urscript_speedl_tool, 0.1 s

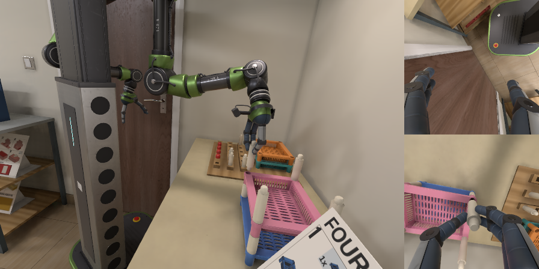R 183 215 561, 0 100 0, -14 0 99, 12, tips 0 -14 144, 12 14 146, -12 16 146. L -384 272 1104, 21 96 20, -68 29 -67, 126, tips 0 75 145, 12 -74 147, -12 -74 147. Base. Camera 437, 2 31 95, 100 -8 0

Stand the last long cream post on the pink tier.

speedl(in_tool([0.003, -0.007, 0.025, -0.04, -0.07, 0.00]), a=5) # right
rq_move(255) # right
set_thumb([0.000, 0.000, 0.000]) # right
set_index([0.000, 0.000, 0.000]) # right
set_middle([0.000, 0.000, 0.000]) # right
speedl(in_tool([0.000, 0.000, 0.000, 0.00, 0.00, 0.00]), a=5) # left
rq_move(0) # left
set_thumb([0.000, 0.000, 0.000]) # left
set_index([0.000, 0.000, 0.000]) # left
set_middle([0.000, 0.000, 0.000]) # left
set_base([0.000, 0.000, 0.00])
